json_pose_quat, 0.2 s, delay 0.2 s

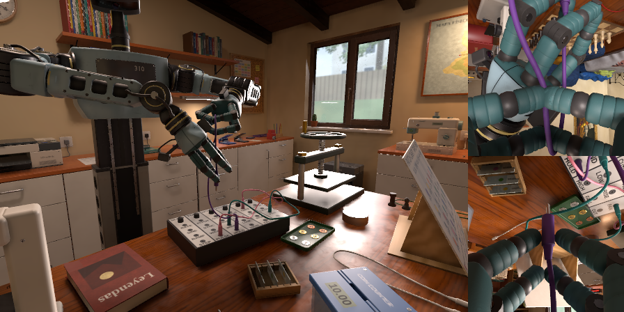R 580 63 991, 36 52 -77, -83 56 0, 10, tips 19 -11 131, 19 15 131, -19 5 131, -19 -9 132. L 543 66 1088, 44 -75 -50, 86 51 0, 0, tips 19 4 107, 19 -6 107, -19 -5 109, -19 4 109. Base. Camera 1063 -270 1135, -78 60 -18, 61 79 -1
{"right": {"position": [0.580, 0.063, 0.991], "rotation": [0.296, -0.440, 0.833, 0.157], "gripper": 0.010, "thumb": [0.019, -0.011, 0.131], "index": [0.019, 0.015, 0.131], "middle": [-0.019, 0.005, 0.131], "ring": [-0.019, -0.009, 0.132]}, "left": {"position": [0.543, 0.066, 1.088], "rotation": [0.434, 0.429, 0.753, -0.249], "gripper": 0.000, "thumb": [0.019, 0.004, 0.107], "index": [0.019, -0.006, 0.107], "middle": [-0.019, -0.005, 0.109], "ring": [-0.019, 0.004, 0.109]}, "base": [0.000, 0.000, 0.000]}

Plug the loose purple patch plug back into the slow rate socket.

{"right": {"gripper": 0.000, "thumb": [0.019, -0.006, 0.129], "index": [0.019, 0.008, 0.129], "middle": [-0.019, -0.003, 0.127], "ring": [-0.019, 0.001, 0.128]}, "left": {"position": [0.544, 0.066, 1.088], "rotation": [0.434, 0.428, 0.753, -0.249], "thumb": [0.019, -0.008, 0.096], "index": [0.019, 0.011, 0.091], "middle": [-0.019, 0.014, 0.090], "ring": [-0.019, -0.015, 0.089]}}
